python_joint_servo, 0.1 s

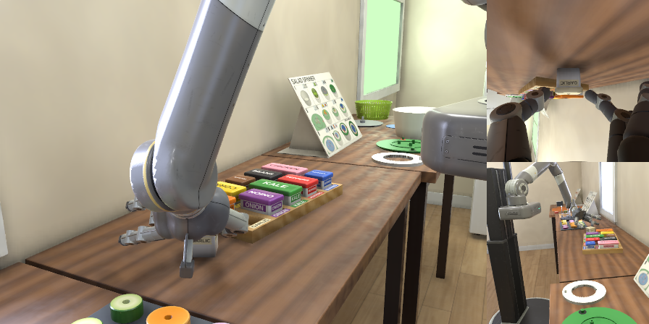R joints -65 55 -6 103 143 -70 -92, 477 285 922, 56 -60 -57, 76 65 6, 64, tips 0 -45 176, 30 125 157, 0 43 178, -30 122 159. Torso joints 857. Base. Camera -97 770 1220, 67 -70 -24, -72 -69 -2
arm.servo_j([-1.135, 0.965, -0.111, 1.803, 2.493, -1.226, -1.608])
arm.gripper.move(0.064)
arm.move_thumb(0.000, -0.045, 0.176)
arm.move_index(0.030, 0.125, 0.157)
arm.move_middle(0.000, 0.043, 0.178)
arm.move_ring(-0.030, 0.122, 0.159)
torso.move(0.857)
base.move(0.000, 0.000, 0.000)

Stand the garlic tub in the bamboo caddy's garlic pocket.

arm.servo_j([-1.164, 0.935, -0.122, 1.805, 2.538, -1.252, -1.627])
arm.gripper.move(0.065)
arm.move_thumb(0.000, -0.044, 0.176)
arm.move_ring(-0.030, 0.125, 0.157)
